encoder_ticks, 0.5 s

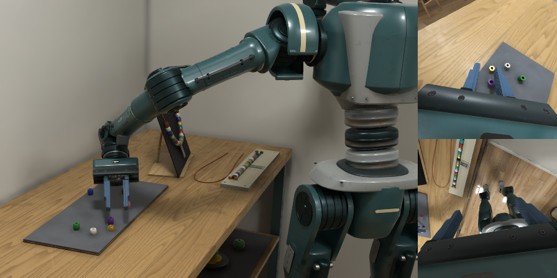R joints 97 4 -73 110 103 -104 108, 284 49 361, 0 0 -100, 0 -100 0, 110. L joints -46 66 18 81 58 -107 -22, 46 623 61, -78 5 -62, 9 100 -3, 31. Torso joints 495. Base. Camera -1216 732 601, 93 -24 -28, -24 -97 4
3153,2097,1215,3301,3219,870,3282,110,1521,2796,2255,2971,2708,831,1802,31,495,0,0,2048

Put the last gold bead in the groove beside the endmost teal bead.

3153,2097,1214,3301,3218,870,3282,110,1564,2831,2160,2901,2730,857,1802,31,495,0,0,2048
